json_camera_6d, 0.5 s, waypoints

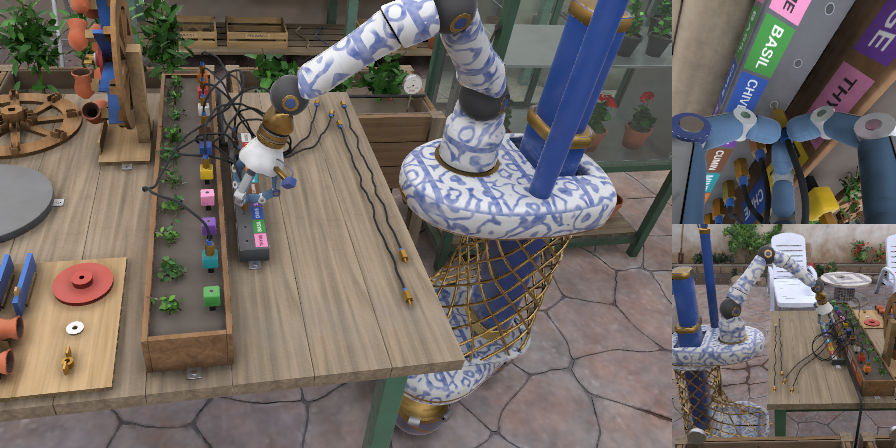R -191 -50 1201, -42 75 51, -89 -23 -39, 9, tips 0 -12 131, 11 5 132, -12 6 132. Base. Camera 805, 9 -77 -63
{"arm": {"position": [-0.191, -0.050, 1.201], "rotation": [0.180, 0.616, -0.767, -0.890, -0.230, -0.394], "gripper": 0.009, "thumb": [0.000, -0.012, 0.131], "index": [0.011, 0.005, 0.132], "middle": [-0.012, 0.006, 0.132]}, "base": [0.000, 0.000, 0.000]}

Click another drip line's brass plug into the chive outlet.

{"arm": {"position": [-0.191, -0.046, 1.203], "rotation": [0.180, 0.617, -0.766, -0.890, -0.229, -0.393], "gripper": 0.000, "thumb": [0.000, -0.006, 0.127], "index": [0.000, 0.000, 0.125], "middle": [-0.001, 0.001, 0.125]}, "base": [0.000, 0.000, 0.000]}
